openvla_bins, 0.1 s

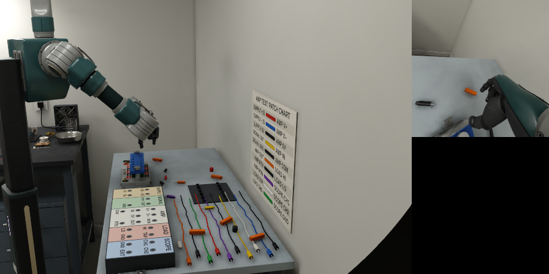R -274 32 1924, 0 97 25, 63 -19 76, 42, tips 15 9 125, 15 87 126, 6 44 75, -10 40 66, -22 39 60. Base. Camera 627, -1 -97 -26

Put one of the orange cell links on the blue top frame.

135 133 140 129 120 126 69 128 130 128 128 125 128 128 128 128 128 128 128 128 128 128 128 128 128
